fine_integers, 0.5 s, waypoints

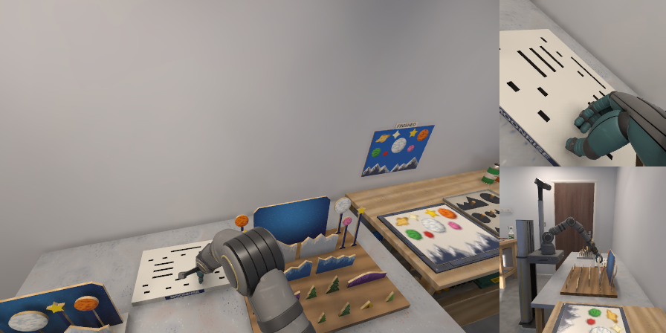R 553 180 37, -11 15 -98, 99 2 -11, 19, tips 13 24 105, 18 57 106, 4 55 105. Base. Head -15 31. Camera 27 138 787, 83 -22 -51, -25 -97 0
55278,17997,3726,-20777,-21002,-369,1905,1281,2406,10480,1777,5667,10575,408,5476,10515,0,0,0,-2572,5336

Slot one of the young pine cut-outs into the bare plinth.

54886,17577,3006,-20868,-20853,-105,184,1328,2486,10427,1735,5468,10587,336,4452,10177,-12,-14,-2,-2572,5336
